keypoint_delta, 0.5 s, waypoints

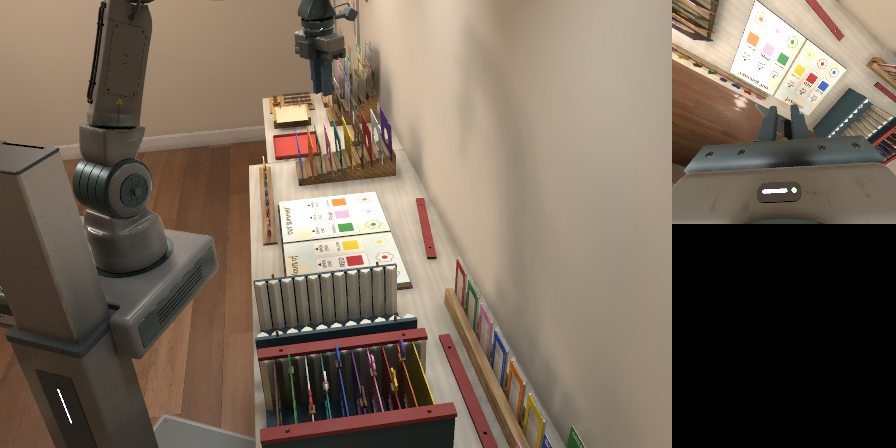R -54 453 1317, 0 100 0, 69 0 -72, 19. Base. Camera 847, -3 52 85, 100 5 0

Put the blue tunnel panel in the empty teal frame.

R500500498 B500500547
